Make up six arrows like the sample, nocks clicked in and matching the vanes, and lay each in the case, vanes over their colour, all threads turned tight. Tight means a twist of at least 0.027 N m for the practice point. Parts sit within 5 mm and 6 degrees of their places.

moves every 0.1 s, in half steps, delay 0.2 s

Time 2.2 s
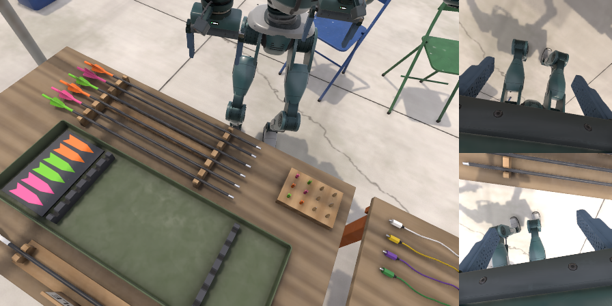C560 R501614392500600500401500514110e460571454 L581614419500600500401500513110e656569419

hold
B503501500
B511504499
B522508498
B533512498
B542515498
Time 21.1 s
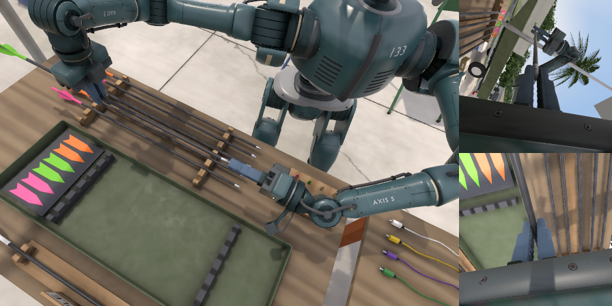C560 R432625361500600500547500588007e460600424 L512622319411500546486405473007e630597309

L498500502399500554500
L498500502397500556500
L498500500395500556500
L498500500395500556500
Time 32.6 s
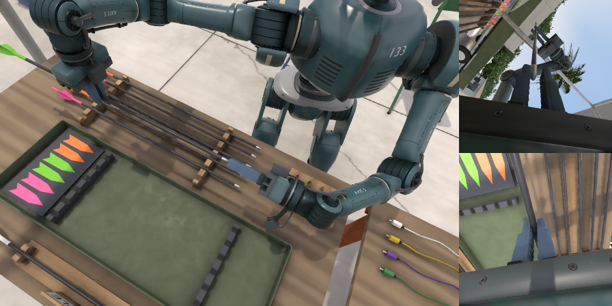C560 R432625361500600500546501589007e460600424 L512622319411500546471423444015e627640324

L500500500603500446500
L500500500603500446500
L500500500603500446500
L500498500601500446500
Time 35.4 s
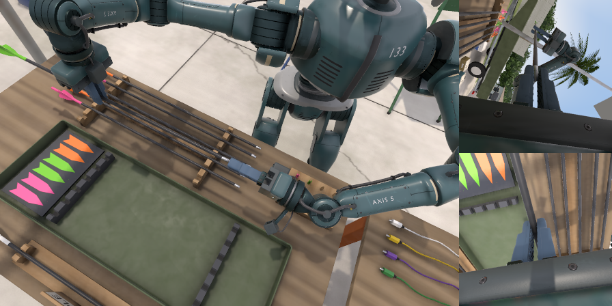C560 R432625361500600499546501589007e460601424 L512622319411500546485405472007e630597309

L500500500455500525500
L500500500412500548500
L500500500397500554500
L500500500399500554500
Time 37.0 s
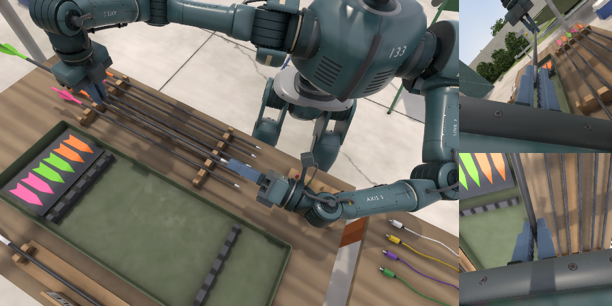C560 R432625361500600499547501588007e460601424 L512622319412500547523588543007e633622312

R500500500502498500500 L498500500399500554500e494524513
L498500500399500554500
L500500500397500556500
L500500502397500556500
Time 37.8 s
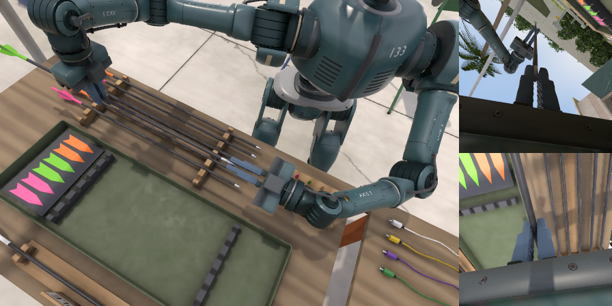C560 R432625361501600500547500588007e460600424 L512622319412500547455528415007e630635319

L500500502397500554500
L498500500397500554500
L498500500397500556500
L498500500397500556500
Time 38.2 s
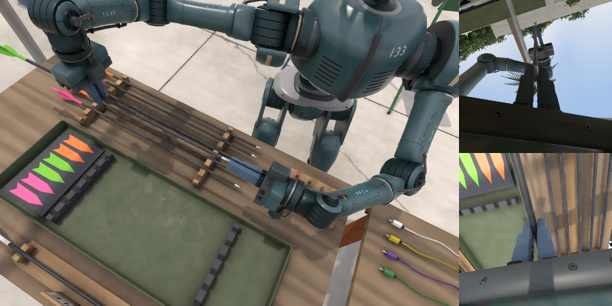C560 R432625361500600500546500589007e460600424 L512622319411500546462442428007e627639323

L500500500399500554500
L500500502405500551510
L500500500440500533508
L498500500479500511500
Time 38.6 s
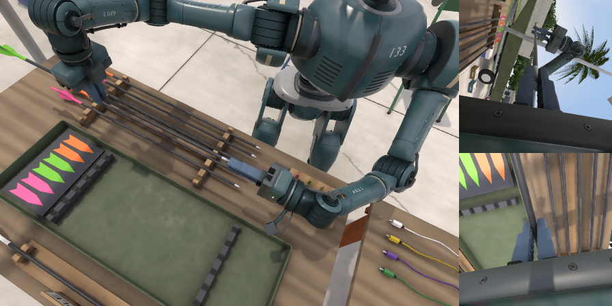C560 R432625361500600500546500589007e460600424 L512622319411500546497400493007e625643327

L500500500
L500500500500500500500
hold
hold
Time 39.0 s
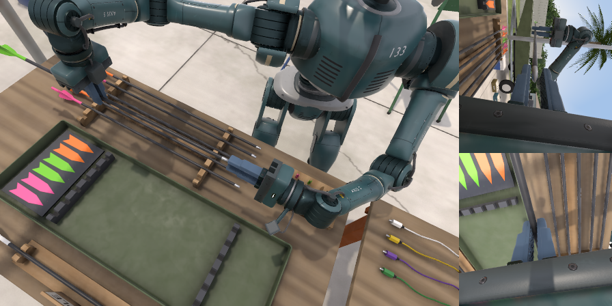C560 R432625361500600500546500589007e460600424 L511622319411500546506401511015e624644328

hold
L500498500543500475500
L500500500588500452500
L502500500601500446500
L500500500603500446500
L500500500603500446500e513482482
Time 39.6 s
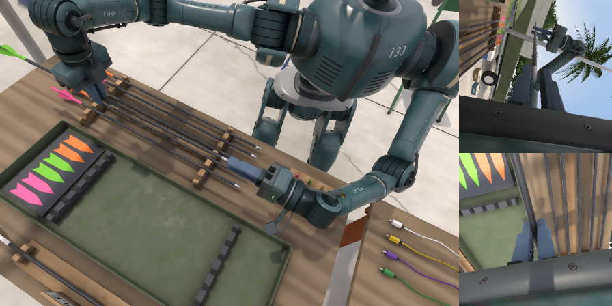C560 R432625361500600500546500589007e460600424 L511622319411500546488403478015e625642326

L500500500603500446500
L500500500603500446500
L500500500605500444500
L500500500603500444500
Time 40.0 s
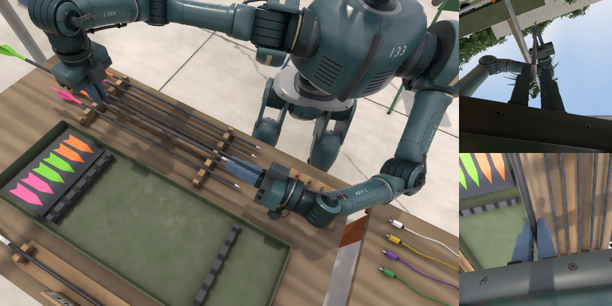C560 R432625361500600500546500589007e460600424 L511622319411500546458458420015e628639323

L502500500603500446500
L502500500603500446500
L500500500603502446500
L500500500603502444500
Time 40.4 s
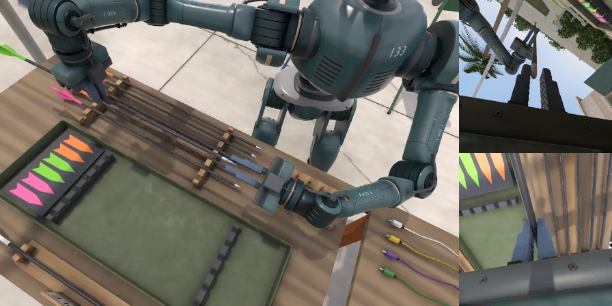C560 R432625361500600500546500589007e460600424 L512622319411500546459545421015e630634319

L500500500603500444500
L500500500603500444500
L500500500603500444500
L500500500601500446500
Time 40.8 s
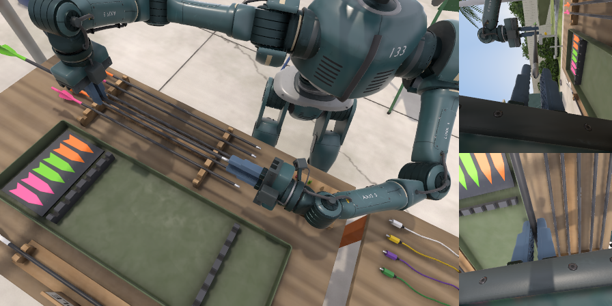C560 R432625361500600500546500589007e460600424 L512622319412500547491598482015e632629316

L500500500601500446500
L500500500601500444500
L500500500603500444500
L500498500603500446500
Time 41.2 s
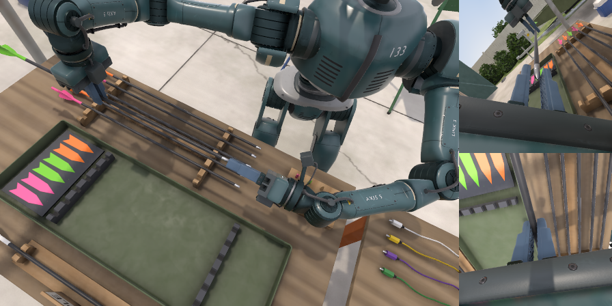C560 R432625361500600500546500589007e460600424 L512622319412500547530577556015e633622313

L500500500603500446500
L500500500603500444500e498456490
L500500500603502444500
L500500500603500446500
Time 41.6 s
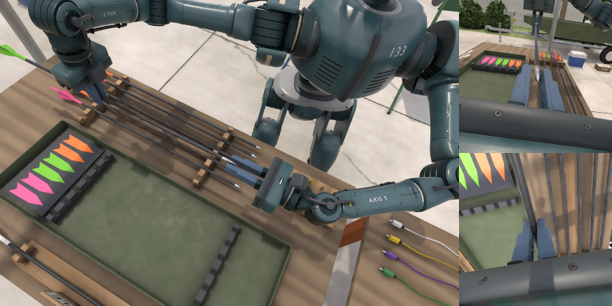C560 R432625361500600500546500589007e460600424 L512622319411500546546498589015e633614310

L500500500603500446500
L500500502603500446500
L500500500603500444500
L500500500603502446500
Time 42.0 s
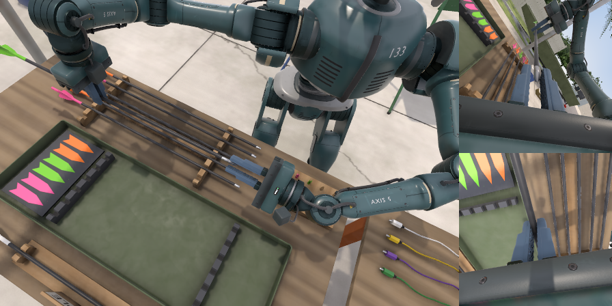C560 R432625361500600500546500589007e460600423 L512622319411500546528421554015e632606309

L500498500594500451495e486460500
L500500500558500469500
L500500500521500489497
L500500500
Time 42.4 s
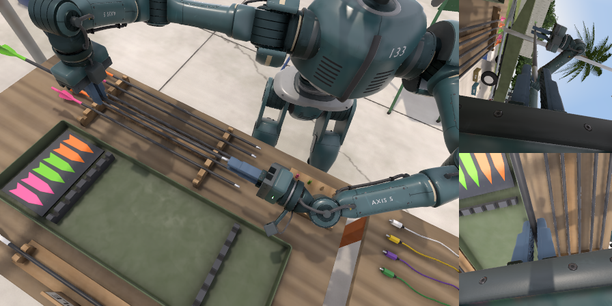C560 R432625361500600500546500589007e460601423 L512622319411500546490402481010e630597309

L500498500498500500497
hold
L500500500
hold
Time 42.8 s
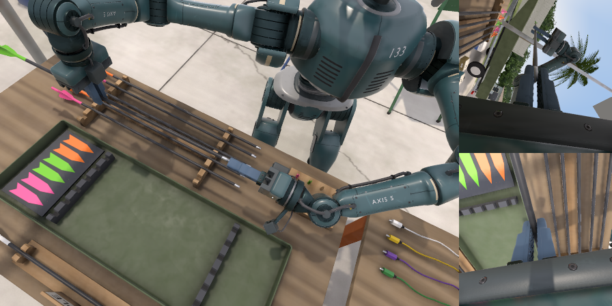C560 R432625361500600500546500589007e460601423 L512622319411500546485405472007e629596309

hold
L500500500457500523500
L500500500414500545500
L500500500401500554500
L500500500399500554500
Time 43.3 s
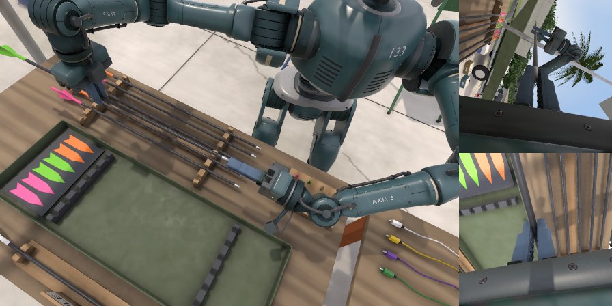C560 R432625361500600500546500589007e460601423 L512622319411500546492401486007e630597309

L500500500399500554500
L500500500401500554500
L500502500399500554500
L500500500399500554500
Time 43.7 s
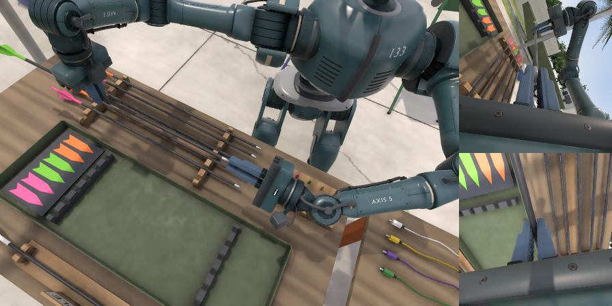C560 R432625361500600500546500589007e460601423 L512622319411500546530424558007e632605309

R500500500498500498500 L500500500399500554500
L500500500399500554500
L500500500399500554500
L500500500399500556500
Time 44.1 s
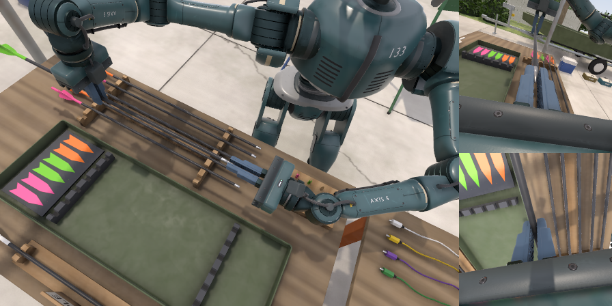C560 R432625361500600500547500588007e460601424 L512622319411500546546502589007e633613310

L500500500399500556500
L500500500399500554500
L500500500399500554500
L500500500399500554500
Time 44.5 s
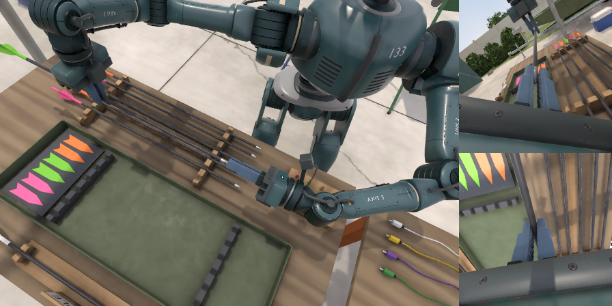C560 R432625361500600500547500588007e460601424 L512622319411500547529578555007e633621312

L500500500401500554500
R500500500502496502500 L500500500399500556500
L500500500399500554500
L500500500401500554500
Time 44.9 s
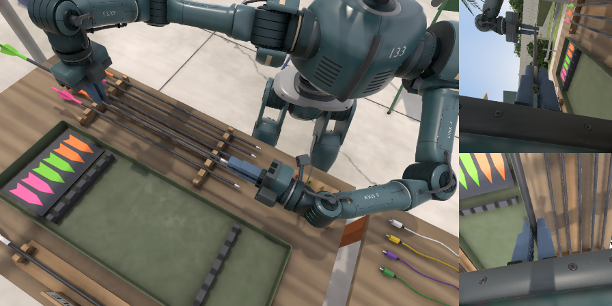C560 R432625361501600499547500588007e460601424 L512622319412500547491598482007e632628315

R500500502 L500500500399500556500
L498500500399500554500
L498498500399500554500
L500498500399500556500e492516513
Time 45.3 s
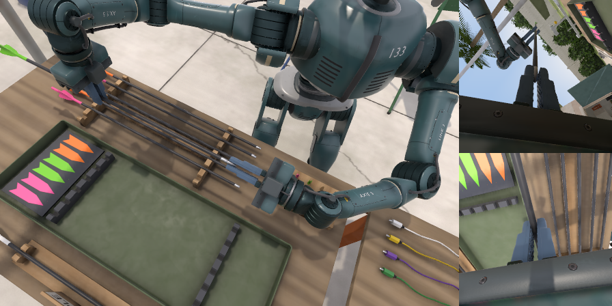C560 R432625361500600500546500589007e460601424 L512622319412500547459546422007e630634319

L500500500401500555500
L500500500401500554500
L498500500399500554500
L500500502407500551500
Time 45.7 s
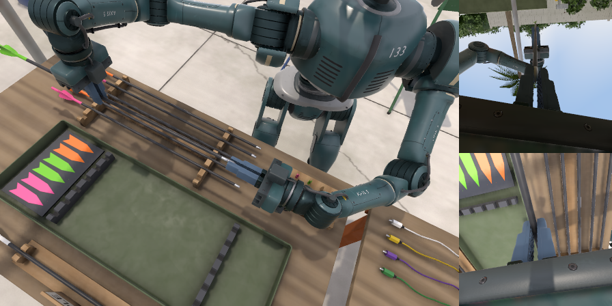C560 R432625361500600500546500589007e460600424 L512622319411500547457462418007e628638322

L500500500440500531500
R500500500500500500500 L500500500479500511500
hold
hold
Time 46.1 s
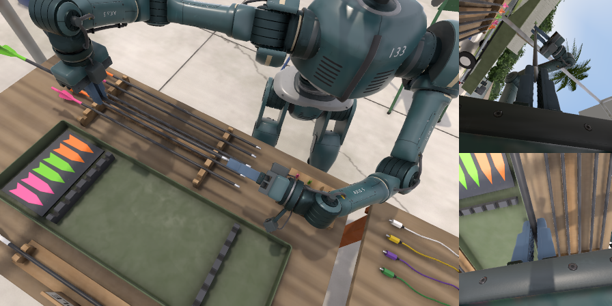C560 R432625361500600500546500589007e460601424 L511622319411500547479410461007e626641325

L500500500500500500513
hold
hold
hold
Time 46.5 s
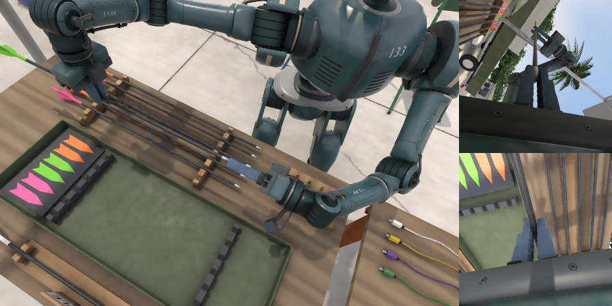C560 R432625361500600500546500589007e460601424 L511622319411500546480410462009e626641325

L502500500
L511498494
L526500488
L545508479495500495500
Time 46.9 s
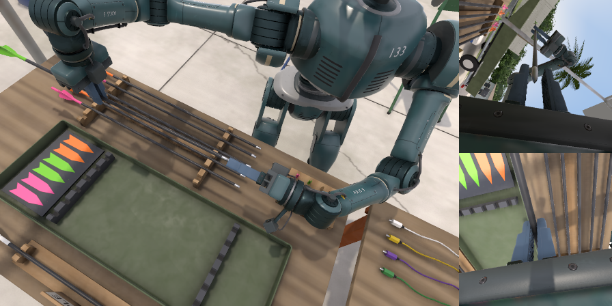C560 R432625361500600500546500589007e460600424 L512622319411500547480410462020e626641325

R500500500500504500500 L561518477486500486500
R500500500500512500500 L569540487469504468500
R500498500500522500500 L569564500454506448500
R500500500500540500500 L570578508442508436500
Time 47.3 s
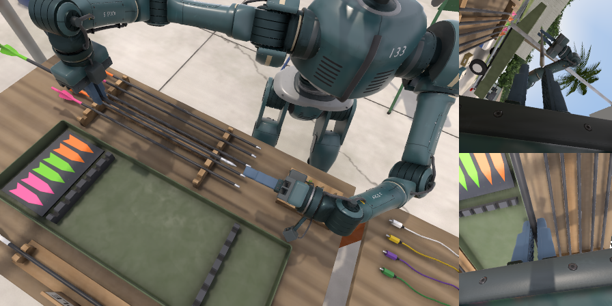C560 R432625361500600500548500588007e460600424 L523625315412511546473409469020e634641322

R500500500500556500500 L574586509437514431500
R500500500500564500500 L578586506438518426500
R500500500500568500500e502508498 L580582506442520424500
R500500500500568500500 L580576506446522425500
